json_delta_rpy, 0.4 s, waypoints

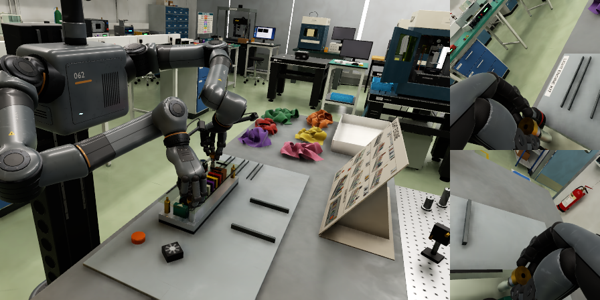R 540 -107 109, 0 0 -100, 85 -53 0, 24, tips 16 26 124, 25 67 125, 6 66 124, -13 42 56. L 455 168 109, -1 -1 -100, 86 -51 0, 24, tips 17 -26 124, 25 -66 124, 6 -65 124, -13 -42 57. Base. Camera 888 -692 545, -38 83 -40, 89 44 7

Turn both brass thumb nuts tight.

{"right": {"position": {"x": 0.3, "y": -0.8, "z": 0.4}, "rotation": {"roll": -0.1, "pitch": 0.1, "yaw": 18.5}, "grip": 0.38, "thumb": {"thumb_x": 0.9, "thumb_y": -6.5, "thumb_z": 0.0}, "index": {"index_x": 1.0, "index_y": 7.0, "index_z": 0.0}, "middle": {"middle_x": 0.0, "middle_y": 6.0, "middle_z": 0.0}, "ring": {"ring_x": 0.0, "ring_y": -0.3, "ring_z": 7.7}}, "left": {"position": {"x": -0.8, "y": 0.9, "z": 0.5}, "rotation": {"roll": 0.3, "pitch": 0.0, "yaw": 18.2}, "grip": 0.38, "thumb": {"thumb_x": -0.1, "thumb_y": 4.9, "thumb_z": -1.1}, "index": {"index_x": 1.0, "index_y": -6.0, "index_z": 0.0}, "middle": {"middle_x": 0.0, "middle_y": -7.0, "middle_z": 0.0}, "ring": {"ring_x": 0.0, "ring_y": 2.0, "ring_z": 6.0}}, "base": {"forward": 0.1, "left": 0.0, "turn_left": 0.0}}
